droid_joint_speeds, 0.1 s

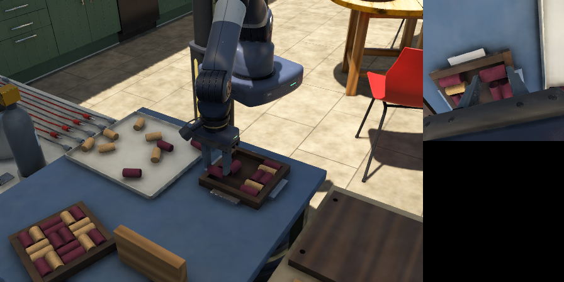R joints 54 54 69 1 57 19, 380 -438 61, 1 1 -100, -96 -28 -1, 47. Torso joints 540. Base. Camera 1019 -954 692, -65 51 -56, 63 77 -3

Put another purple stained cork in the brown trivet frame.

[0.00, 0.13, -0.01, 0.00, -0.12, -0.01, 0.62, 0.000, 0.000, 0.000, 0.00]
